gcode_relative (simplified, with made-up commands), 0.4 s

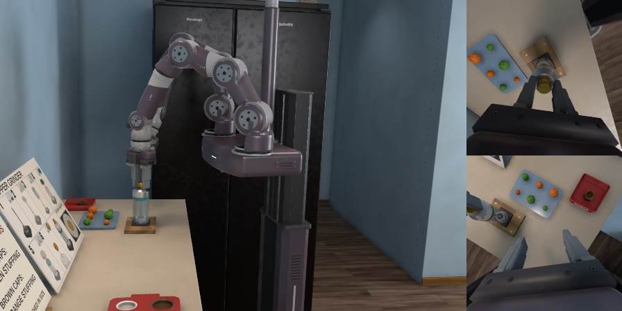R 367 -248 1063, 36 21 -91, 50 -86 0, 72. L 377 -50 1035, 0 0 -100, -64 77 0, 35. Base. Camera 608 1653 1456, -31 -93 -18, -95 31 4

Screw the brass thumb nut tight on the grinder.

T2 G91 G1 X-0.5 Y-0.3 Z0.1 A0.1 B0.0 C46.8 S34.8
